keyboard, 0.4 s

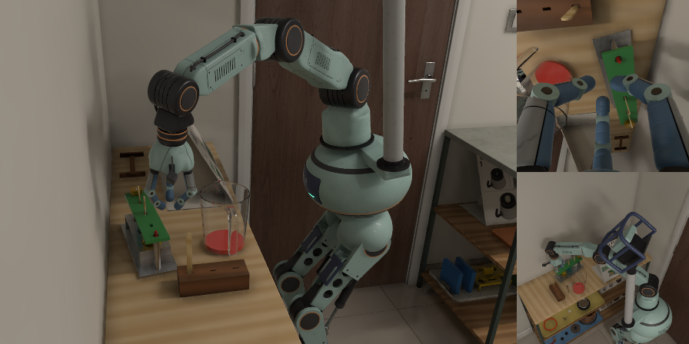R -174 517 992, -8 99 12, -93 -12 35, 21, tips 0 -19 147, 16 10 146, -16 9 146. Base. Camera 697, 1 41 91, 100 -3 0

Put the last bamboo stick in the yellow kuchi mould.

> d37 f4 s45 k4 q23 l5
